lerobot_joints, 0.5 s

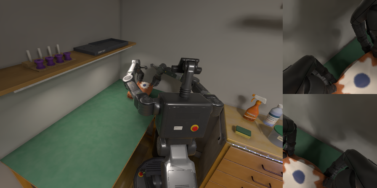R joints 100 1 -80 54 -106 80 -94, 635 82 106, -22 44 -87, 85 -36 -39, 2, tips 15 35 125, 22 52 126, 6 53 127, -12 47 122, -28 49 110. L joints 98 21 -68 39 84 -79 -17, 696 194 106, -21 5 -98, -80 57 20, 0, tips 14 -37 125, 21 -51 126, 2 -53 127, -13 -47 122, -28 -49 110. Torso joints 187. Base. Camera -639 358 776, 84 -12 -52, -9 -99 8
{"right_j1.pos": 100.2, "right_j2.pos": 0.8, "right_j3.pos": -79.8, "right_j4.pos": 54.4, "right_j5.pos": -106.1, "right_j6.pos": 80.4, "right_j7.pos": -94.2, "right_grip.pos": 2, "right_thumb_x.pos": 15.0, "right_thumb_y.pos": 35.5, "right_thumb_z.pos": 125.5, "right_index_x.pos": 21.6, "right_index_y.pos": 51.6, "right_index_z.pos": 126.0, "right_middle_x.pos": 6.1, "right_middle_y.pos": 53.4, "right_middle_z.pos": 127.4, "right_ring_x.pos": -12.3, "right_ring_y.pos": 47.1, "right_ring_z.pos": 122.1, "right_little_x.pos": -27.7, "right_little_y.pos": 48.8, "right_little_z.pos": 109.5, "left_j1.pos": 97.8, "left_j2.pos": 20.6, "left_j3.pos": -68.1, "left_j4.pos": 39.2, "left_j5.pos": 84.1, "left_j6.pos": -79.3, "left_j7.pos": -17.0, "left_grip.pos": 0, "left_thumb_x.pos": 14.3, "left_thumb_y.pos": -37.2, "left_thumb_z.pos": 124.9, "left_index_x.pos": 21.3, "left_index_y.pos": -51.5, "left_index_z.pos": 126.0, "left_middle_x.pos": 2.4, "left_middle_y.pos": -53.5, "left_middle_z.pos": 126.6, "left_ring_x.pos": -12.8, "left_ring_y.pos": -46.7, "left_ring_z.pos": 121.7, "left_little_x.pos": -28.0, "left_little_y.pos": -48.8, "left_little_z.pos": 109.6, "t1.pos": 186.9, "forward.pos": 0.0, "left.pos": 0.0, "turn_left.pos": 0.0}

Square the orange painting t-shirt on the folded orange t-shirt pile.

{"right_j1.pos": 100.5, "right_j2.pos": -1.4, "right_j3.pos": -79.8, "right_j4.pos": 51.2, "right_j5.pos": -105.8, "right_j6.pos": 79.8, "right_j7.pos": -96.4, "right_grip.pos": 0, "right_thumb_x.pos": 20.6, "right_thumb_y.pos": 80.4, "right_thumb_z.pos": 101.4, "right_index_x.pos": 18.5, "right_index_y.pos": 26.0, "right_index_z.pos": 113.4, "right_middle_x.pos": 5.0, "right_middle_y.pos": 37.5, "right_middle_z.pos": 118.8, "right_ring_x.pos": -12.3, "right_ring_y.pos": 47.0, "right_ring_z.pos": 122.1, "right_little_x.pos": -27.8, "right_little_y.pos": 49.2, "right_little_z.pos": 109.5, "left_j1.pos": 98.1, "left_j2.pos": 21.3, "left_j3.pos": -67.8, "left_j4.pos": 38.4, "left_j5.pos": 83.9, "left_j6.pos": -79.7, "left_j7.pos": -17.3, "left_grip.pos": 0, "left_thumb_x.pos": 20.4, "left_thumb_y.pos": -79.0, "left_thumb_z.pos": 101.6, "left_index_x.pos": 18.4, "left_index_y.pos": -26.0, "left_index_z.pos": 113.0, "left_middle_x.pos": 5.1, "left_middle_y.pos": -38.6, "left_middle_z.pos": 118.5, "left_ring_x.pos": -12.8, "left_ring_y.pos": -47.3, "left_ring_z.pos": 121.6, "left_little_x.pos": -27.9, "left_little_y.pos": -48.7, "left_little_z.pos": 109.6, "t1.pos": 186.9, "forward.pos": 0.0, "left.pos": 0.0, "turn_left.pos": 0.0}
